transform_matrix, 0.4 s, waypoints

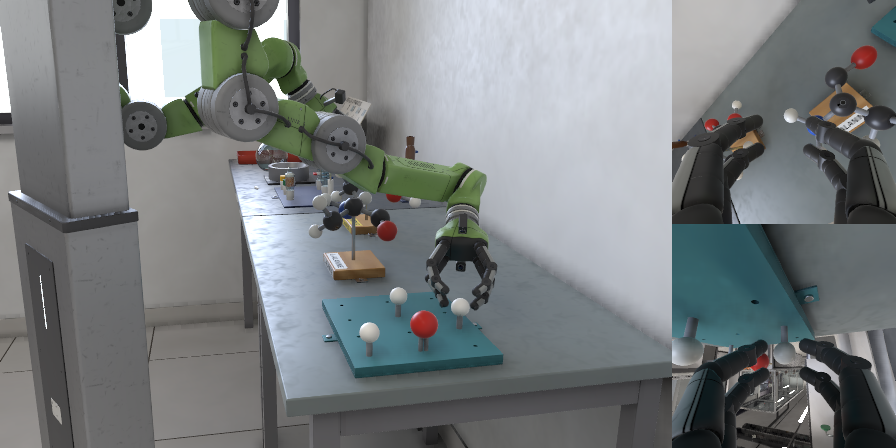R 359 -425 51, -64 -52 -56, 63 -77 0, 34, tips 18 -25 147, 18 25 147, -18 26 146, -18 -26 147. L 485 8 221, 52 -25 -82, -84 -34 -43, 47, tips 18 31 146, 18 -31 146, -18 -31 146, -18 31 146. Base. Camera -464 -1068 444, 63 73 -26, 76 -65 0
right matrix: 0.431 0.634 -0.642 0.359 0.356 -0.774 -0.524 -0.425 -0.829 -0.003 -0.559 0.051; gripper: 0.034; thumb: 0.018 -0.025 0.147; index: 0.018 0.025 0.147; middle: -0.018 0.026 0.146; ring: -0.018 -0.026 0.147
left matrix: 0.171 -0.837 0.519 0.485 -0.907 -0.340 -0.249 0.008 0.385 -0.428 -0.817 0.221; gripper: 0.047; thumb: 0.018 0.031 0.146; index: 0.018 -0.031 0.146; middle: -0.018 -0.031 0.146; ring: -0.018 0.031 0.146
base: 0.000 0.000 0.000

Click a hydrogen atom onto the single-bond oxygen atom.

right matrix: 0.430 0.635 -0.642 0.348 0.357 -0.773 -0.525 -0.435 -0.829 -0.004 -0.559 0.041; gripper: 0.018; thumb: 0.018 -0.017 0.147; index: 0.018 0.015 0.147; middle: -0.018 0.018 0.146; ring: -0.018 -0.018 0.147
left matrix: 0.171 -0.837 0.519 0.485 -0.907 -0.339 -0.249 0.008 0.384 -0.429 -0.818 0.221; thumb: 0.018 0.032 0.146; middle: -0.018 -0.032 0.146
base: 0.000 0.000 0.001
